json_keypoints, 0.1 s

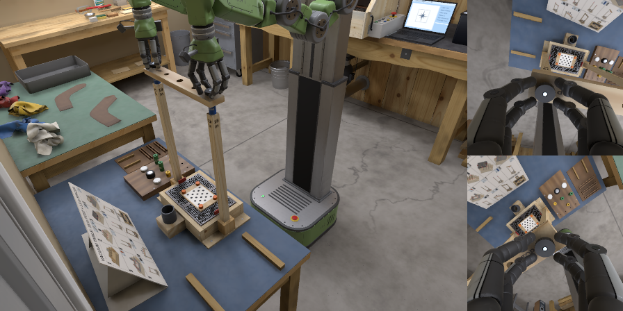R 682 -117 1266, 0 0 -100, -58 -82 0, 27, tips 19 -22 147, 18 22 147, -18 21 147, -18 -21 147. L 681 208 1265, 0 0 -100, 19 -98 0, 26, tips 18 21 146, 18 -21 146, -18 -21 147, -18 21 146. Base. Camera 1172 916 1663, -50 -63 -60, -75 65 -6
{"right": {"points": [681.9, -117.1, 1385.7, 695.4, -97.6, 1265.8, 668.2, -136.1, 1265.7], "thumb": [18.6, -21.5, 147.2], "index": [18.4, 21.6, 146.6], "middle": [-18.4, 21.2, 146.8], "ring": [-18.4, -21.5, 146.9]}, "left": {"points": [681.7, 208.8, 1384.6, 685.8, 185.5, 1264.7, 676.9, 231.1, 1264.6], "thumb": [18.1, 21.4, 146.1], "index": [18.4, -21.1, 146.5], "middle": [-18.4, -21.5, 146.6], "ring": [-18.4, 21.1, 146.1]}, "base": [0.0, 0.0, 0.000]}

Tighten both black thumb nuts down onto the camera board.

{"right": {"points": [682.0, -116.6, 1385.2, 693.6, -100.1, 1265.2, 670.2, -132.8, 1265.1], "thumb": [18.6, -16.0, 147.2], "index": [18.4, 17.6, 146.7], "middle": [-18.4, 16.7, 146.8], "ring": [-18.4, -16.5, 146.9]}, "left": {"points": [681.4, 208.4, 1384.9, 685.0, 187.1, 1265.0, 677.1, 228.6, 1264.9], "thumb": [18.1, 18.4, 146.1], "index": [18.4, -17.6, 146.5], "middle": [-18.4, -17.5, 146.6], "ring": [-18.4, 18.1, 146.1]}, "base": [-0.1, 0.1, 0.000]}
